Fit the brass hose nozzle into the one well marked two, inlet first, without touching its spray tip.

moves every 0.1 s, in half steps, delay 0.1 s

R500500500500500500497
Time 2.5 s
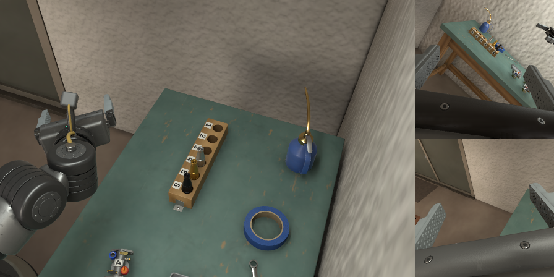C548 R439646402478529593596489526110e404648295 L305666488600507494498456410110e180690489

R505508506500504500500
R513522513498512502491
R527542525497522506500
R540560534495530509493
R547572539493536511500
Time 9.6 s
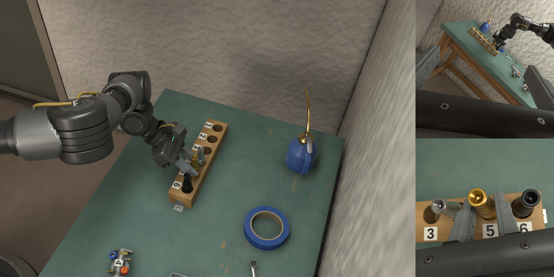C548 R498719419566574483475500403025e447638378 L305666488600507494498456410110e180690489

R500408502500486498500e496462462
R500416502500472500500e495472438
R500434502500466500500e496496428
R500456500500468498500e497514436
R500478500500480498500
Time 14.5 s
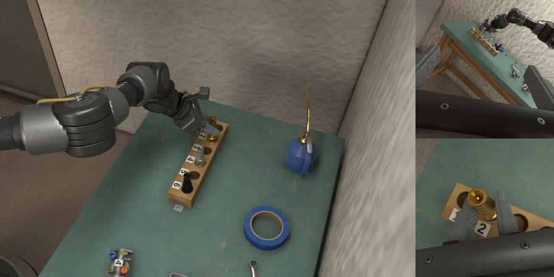C548 R510717452566573516524500403025e447641386 L305666488600507494498456410110e180690489

R500518500
R498520500
R498522500
R498520500
R500516500
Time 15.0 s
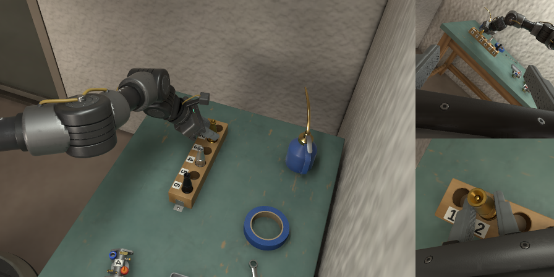C548 R510722452566573516524500403025e447643387 L305666488600507494498456410110e180690489

R500512500
hold
hold
hold
R500502500500500500510
hold
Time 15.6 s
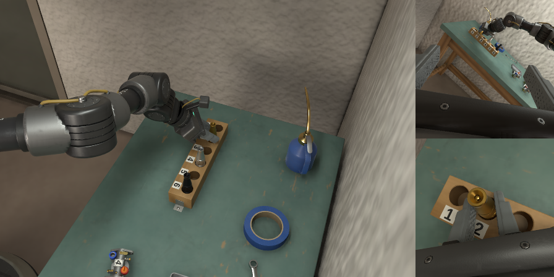C548 R510724452566573516524500403025e446645388 L305666488600507494498456410110e180690489

hold
hold
R498498498
R492490497
R483480496
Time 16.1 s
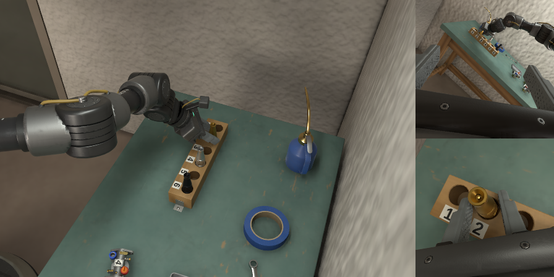C548 R510724452566573516524500403035e446645388 L305666488600507494498456410110e180690489

R469464491
R456450489
R448436486
R448428486500500500540
R454422487500500500540
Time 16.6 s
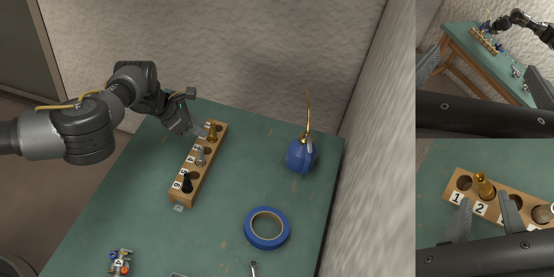C548 R500713450566573517524500403035e447641381 L305666488600507494498456410110e180690489

R465426492498500500540e499470490
R477442494498502500531e498474498
R486462498e498482502
R494484497e498490500
hold
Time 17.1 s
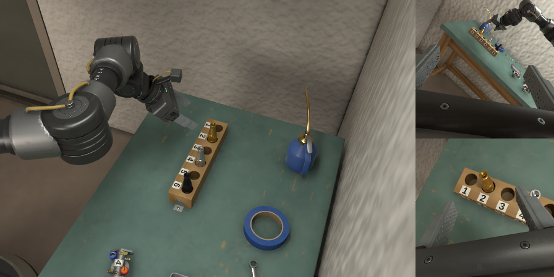C548 R493699448566573516524500403077e447635377 L304666488600507494498456410110e180689489

hold
hold
hold
hold
hold
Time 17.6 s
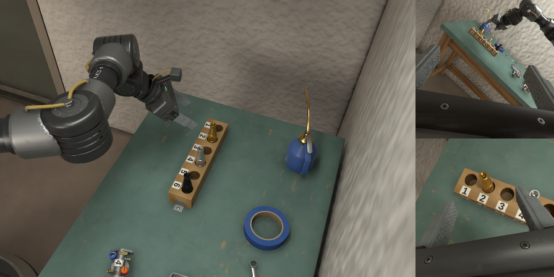C548 R493698448566573516523500403077e447634378 L305666488600507494498456410110e180689489

hold
hold
hold
hold
hold
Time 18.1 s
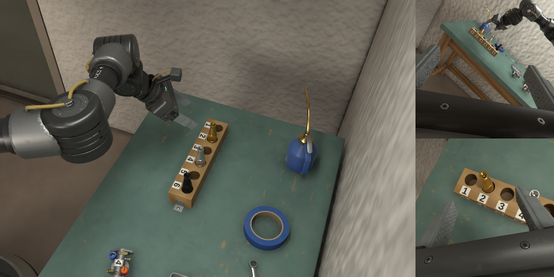C548 R493698448566573516523500403077e447634378 L305666488600507494498456410110e180689489

done
